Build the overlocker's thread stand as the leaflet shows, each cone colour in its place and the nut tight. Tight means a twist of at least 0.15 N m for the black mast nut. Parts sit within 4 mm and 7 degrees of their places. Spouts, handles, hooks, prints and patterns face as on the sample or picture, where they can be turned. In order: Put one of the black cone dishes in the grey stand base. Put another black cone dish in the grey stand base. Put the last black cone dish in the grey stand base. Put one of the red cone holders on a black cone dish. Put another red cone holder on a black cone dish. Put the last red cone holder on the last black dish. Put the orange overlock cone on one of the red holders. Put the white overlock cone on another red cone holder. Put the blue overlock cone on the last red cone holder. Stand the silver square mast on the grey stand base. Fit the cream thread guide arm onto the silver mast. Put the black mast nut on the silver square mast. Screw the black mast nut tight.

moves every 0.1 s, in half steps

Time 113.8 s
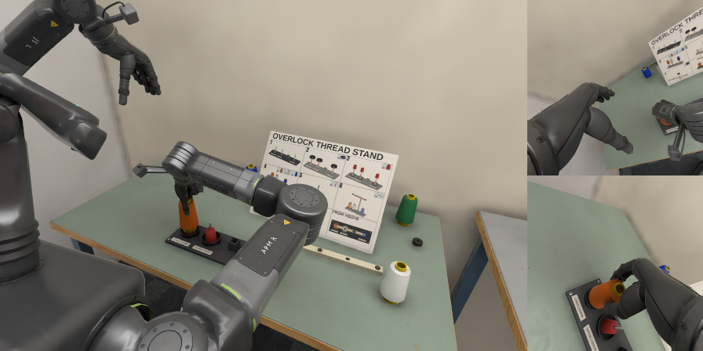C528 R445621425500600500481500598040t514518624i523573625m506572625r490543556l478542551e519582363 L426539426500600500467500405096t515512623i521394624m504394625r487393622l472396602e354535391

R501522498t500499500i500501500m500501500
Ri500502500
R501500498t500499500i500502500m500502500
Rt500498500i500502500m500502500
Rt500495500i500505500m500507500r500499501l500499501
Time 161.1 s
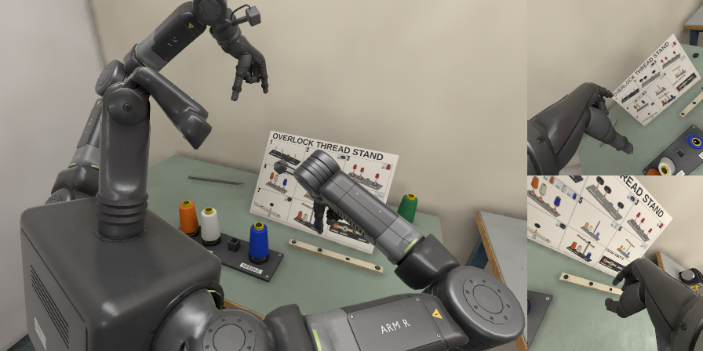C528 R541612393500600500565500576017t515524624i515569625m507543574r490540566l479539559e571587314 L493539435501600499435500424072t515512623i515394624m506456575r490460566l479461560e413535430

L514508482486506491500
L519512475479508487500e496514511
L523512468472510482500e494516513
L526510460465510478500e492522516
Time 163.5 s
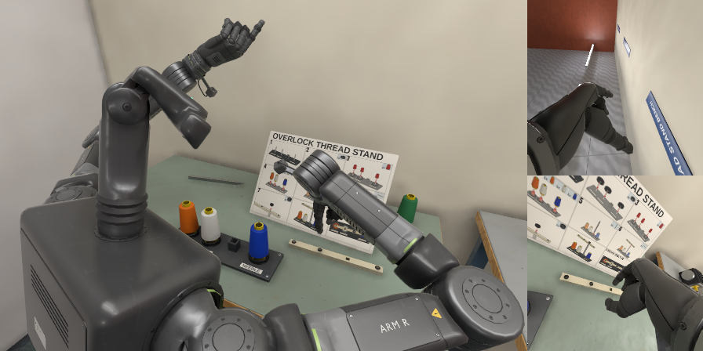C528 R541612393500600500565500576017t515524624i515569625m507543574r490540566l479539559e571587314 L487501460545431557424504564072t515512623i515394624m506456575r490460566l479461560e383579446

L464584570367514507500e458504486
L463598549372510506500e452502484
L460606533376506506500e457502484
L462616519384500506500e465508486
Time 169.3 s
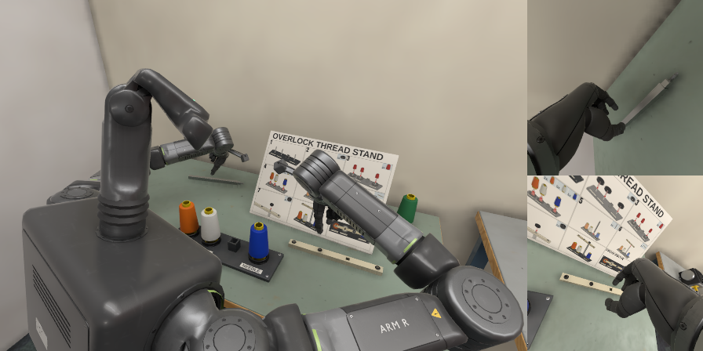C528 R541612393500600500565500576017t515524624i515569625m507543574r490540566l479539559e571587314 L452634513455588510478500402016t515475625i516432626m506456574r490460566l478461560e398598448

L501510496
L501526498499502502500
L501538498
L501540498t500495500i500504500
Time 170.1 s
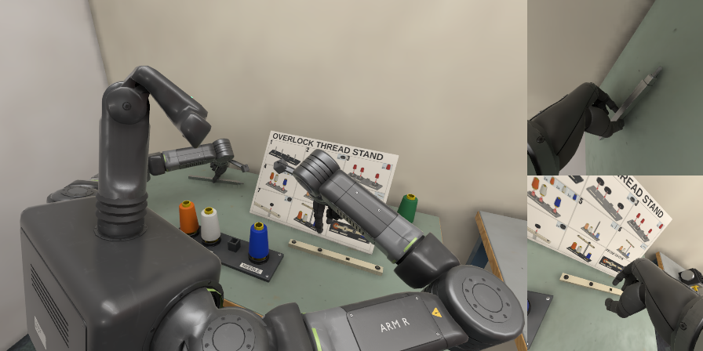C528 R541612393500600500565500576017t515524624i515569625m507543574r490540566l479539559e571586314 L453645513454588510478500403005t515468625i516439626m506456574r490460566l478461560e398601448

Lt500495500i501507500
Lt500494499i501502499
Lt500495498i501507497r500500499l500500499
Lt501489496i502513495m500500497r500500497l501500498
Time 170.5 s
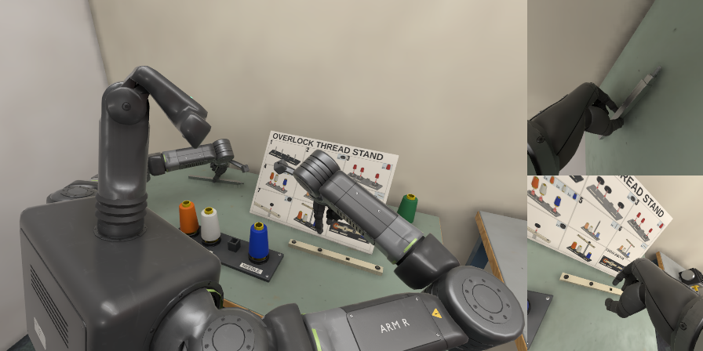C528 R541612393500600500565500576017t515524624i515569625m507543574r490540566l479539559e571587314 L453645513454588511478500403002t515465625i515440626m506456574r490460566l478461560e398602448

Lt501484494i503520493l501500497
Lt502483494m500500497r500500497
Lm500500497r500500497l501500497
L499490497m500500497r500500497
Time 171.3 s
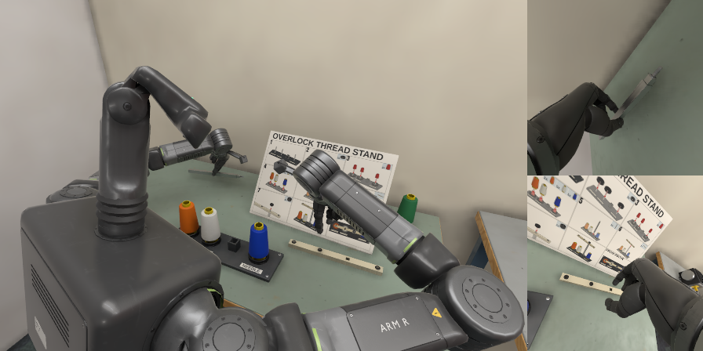C528 R541612393500600500565500576017t515524624i515569625m507543574r490540566l479539559e571586314 L453635512456590509473496404002t515465624i516441626m507456566r490460559l479461553e397599448

L500422494477520488500t501490497i502511496m500500497l500499498
L503424484473522487500t501488496i502512495m500500497
L506428470473522487500t501486495i502514495m500499498r499499499l500499499
L510436457473524487500t501484495i502515495l500499499
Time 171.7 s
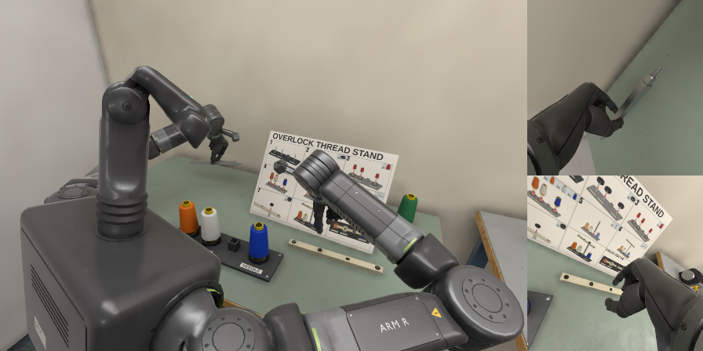C528 R541612393500600500565500576017t515524624i515569625m507543574r490540566l479539559e571586314 L454620508465594498457482411002t515465624i516442626m507455563r490459557l479459552e395593448

L513444447473524487500t502483494i503517494r500499499
L515454442473524487500t502482494i503518493r500499499l500499499e497480501
L516460438473524487500r500499499
L515466434473524487500t502483494r500499499
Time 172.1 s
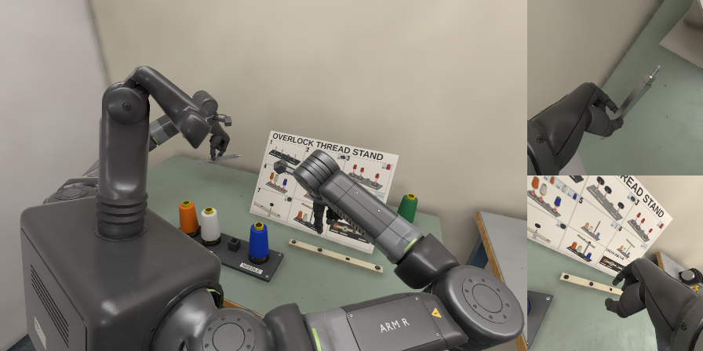C528 R541612393500600500565500576017t515524624i515569625m507543574r490540566l479539559e571587314 L457612496473595485441471425002t515465624i516442626m507455563r490458556l478458551e394589448

L518470432473524487500
L519474430470522488500
L519478430470522488500
L519482428471524486500
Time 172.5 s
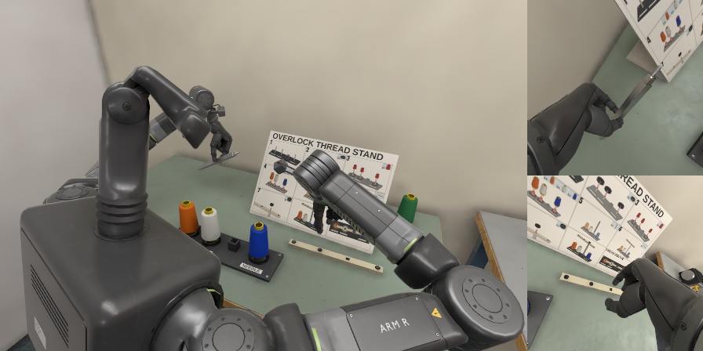C528 R541612393500600500565500576017t515524624i515569625m507543574r490540566l479539559e571586314 L461607482478593470427464443002t515465624i516442626m507455563r490458556l478458551e394589448

L519484428473524487500
L519486428473524487500
L521488429473524487500
L521490429473524487500
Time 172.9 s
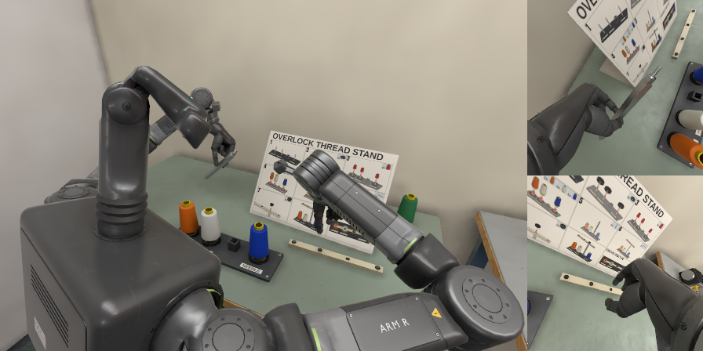C528 R541612393500600500565500576017t515524624i515569625m507543574r490540566l479539559e571587314 L466605467480588457415463464002t515465624i516442626m507455563r490458556l478458551e395592448

L521492429473522487500e508514501
L519492428471522486500
L519492428470524488500
L522492427471524486500
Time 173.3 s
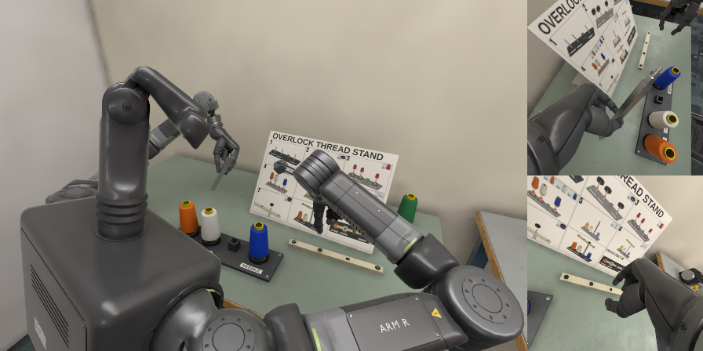C528 R541612393500600500565500576017t515524624i515569625m507543574r490540566l479539559e571587314 L470604452479580443407466486002t515465624i516442626m507455563r490458556l478458551e396596448

L522494427473524487500
L521494429473524487500
L522494427473524487500
L522494427473522487500
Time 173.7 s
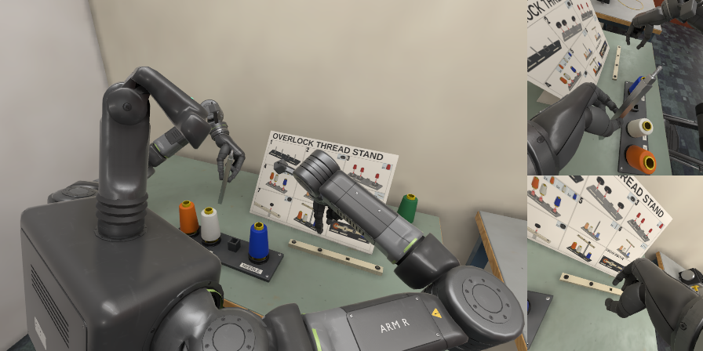C528 R541612393500600500565500576017t515524624i515569625m507543574r490540566l479539559e571587314 L474603437476570433404475508002t515465624i516442626m507455563r490458556l478458551e400602448

L520494427471522486500
L520496427471524486500
L522498427473524487500e530532493
L522498427472524489500
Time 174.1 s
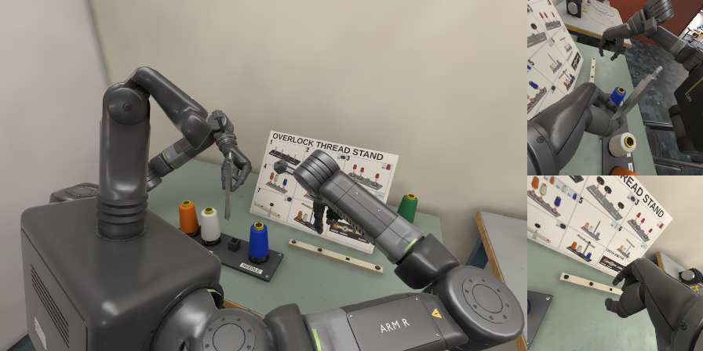C528 R541612393500600500565500576017t515524624i515569625m507543574r490540566l479539559e571587314 L479602422470558425405487528002t515465624i516442626m507455563r490458556l478458551e405609446

L521500429472522489500
L517504440477518488500
L513504454484514491500
L507504471489510494500
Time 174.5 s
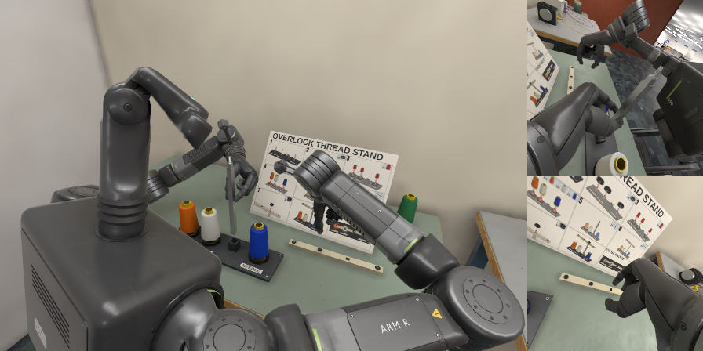C528 R541612393500600500565500576017t515524624i515569625m507543574r490540566l479539559e571587314 L482602411464549421409499541002t515465624i516442626m507455563r490458556l478458551e411616444

L504504482492506498500
hold
L501500496
hold
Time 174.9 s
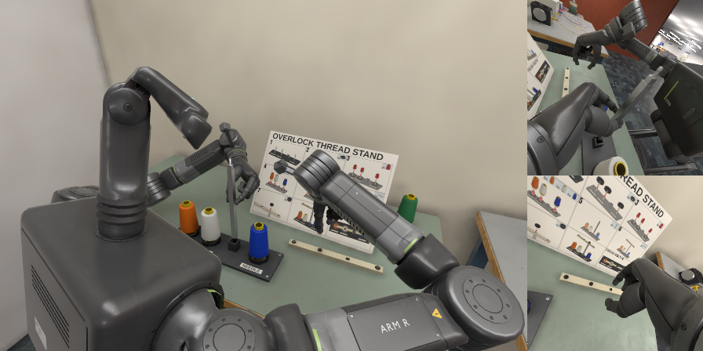C528 R541612393500600500565500576017t515524624i515569625m507543574r490540566l479539559e571587314 L482603409463547420410501543002t515465624i516442626m507455563r490458556l478458551e412618443

L499500497
hold
L498498499
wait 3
Lt503483494
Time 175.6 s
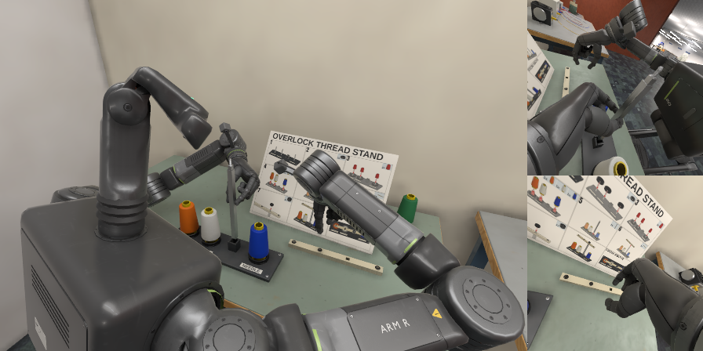C528 R541612393500600500565500576017t515524624i515569625m507543574r490540566l479539559e571587314 L482604409463547420410500543002t515465624i516442626m507455563r490458556l478458551e412618443

L498498499
hold
hold
L494500498500496500500
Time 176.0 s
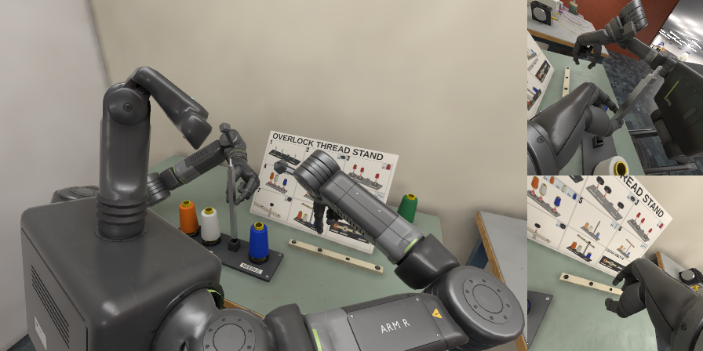C528 R541612393500600500565500576017t515524624i515569625m507543574r490540566l479539559e571587314 L482604409463547420410500543002t515465624i516442626m507455563r490458556l478458551e412618443

L490504499500490500500
L492510499
L496514499
L499516497
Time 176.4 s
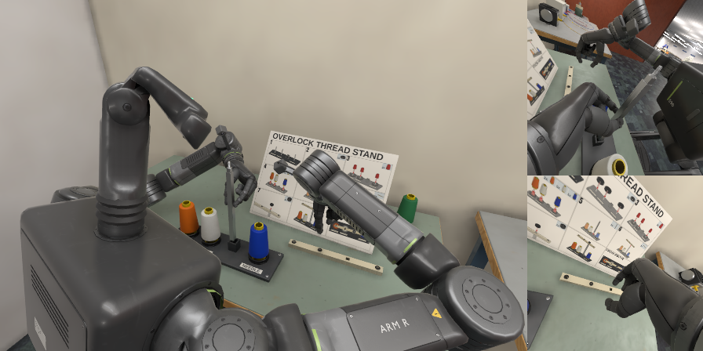C528 R541612393500600500565500576017t515524624i515569625m507543574r490540566l479539559e571587314 L481606409466547419408501539002t515465624i516442626m507455563r490458556l478458551e408619443

L499514497
L498508499
hold
L498504499500500500500
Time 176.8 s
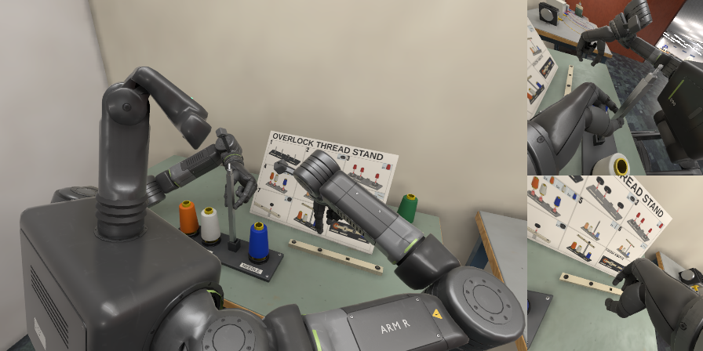C528 R541612393500600500565500576017t515524624i515569625m507543574r490540566l479539559e571587314 L481607410466547419408501539002t517465624i516442626m507455563r490458556l478458551e408620442

L499504497
hold
L499500497
L499492497
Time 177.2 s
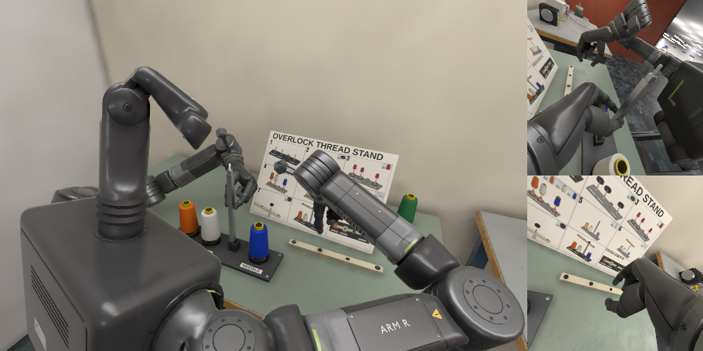C528 R541612393500600500565500576017t515524624i515569625m507543574r490540566l479539559e571587314 L481607410467547418408501538002t517465624i516442626m507455563r490458556l478458551e408620442

L499486497
L497484497
L497488497
L498492499
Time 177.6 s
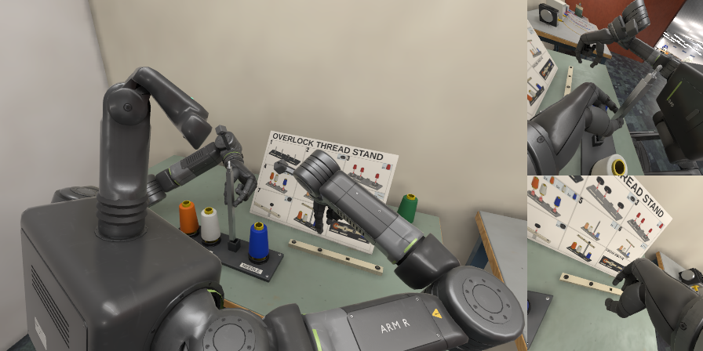C528 R541612393500600500565500576017t515524624i515569625m507543574r490540566l479539559e571587314 L481605409466547419408501539002t516465624i516442626m507455563r490458556l478458551e408619443

hold
hold
hold
L503500497
L506502496
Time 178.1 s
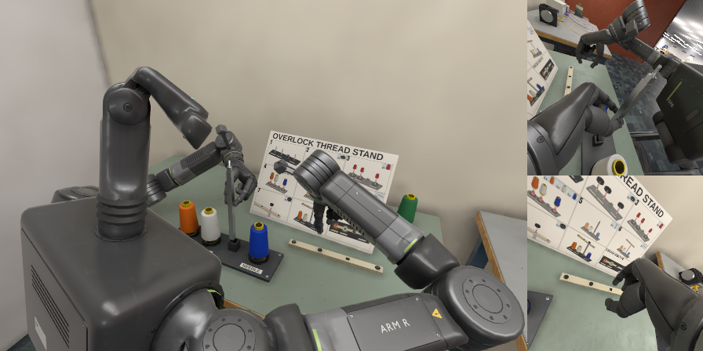C528 R541612393500600500565500576017t515524624i515569625m507543574r490540566l479539559e571587314 L481605409466547418408501539002t516465624i516442626m507455563r490458556l478458551e409619443

L505506497
L501510498
L499512497
L499512497
